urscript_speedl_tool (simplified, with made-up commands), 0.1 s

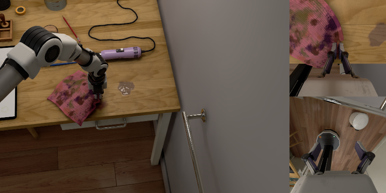R 175 1060 109, 0 100 0, 38 0 -92, 96. L -105 1380 794, -1 100 0, 99 1 10, 4. Camera 2158, 5 87 50, 100 -6 0

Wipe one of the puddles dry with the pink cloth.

right: speedl(in_tool([0.000, -0.001, 0.000, 0.00, 0.00, 0.00]), a=5)
right: rq_move(0)
left: speedl(in_tool([0.054, 0.090, 0.000, 0.00, 0.00, 0.00]), a=5)
left: rq_move(255)
